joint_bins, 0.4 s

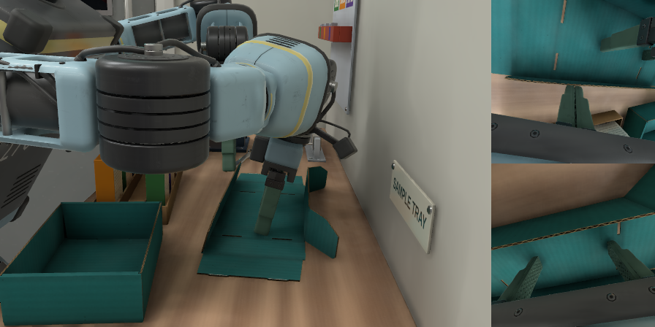R joints 120 20 -88 88 101 -95 71, 492 -66 855, -23 1 -97, -5 -100 0, 95. L joints 140 35 -105 121 -80 59 -99, 425 51 896, 6 -33 -94, -7 -94 33, 0. Torso joints 329. Base. Camera 500 -756 1124, -5 96 -27, 100 6 2

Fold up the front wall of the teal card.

128 128 128 126 128 128 127 221 116 123 116 114 112 113 121 12 128 128 128 128
